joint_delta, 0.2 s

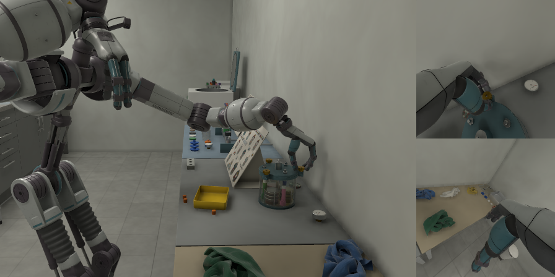R joints 126 81 -72 139 80 -115 90, 460 -386 1298, -1 0 -100, 75 -67 -1, 119, tips 21 -14 152, 30 130 154, 6 130 155. L joints 75 34 -48 82 27 -84 58, 891 265 967, 0 -2 -100, -90 -44 1, 23, tips 23 -36 153, 34 -79 154, 9 -80 153. Torso joints 505. Base. Camera 953 -1177 1417, -29 93 -24, 95 30 1

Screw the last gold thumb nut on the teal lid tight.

R500501500499500501499500t500500500i500500500m500500500 L518421508431387329721501t501500500i500499500m500500500 B500500500
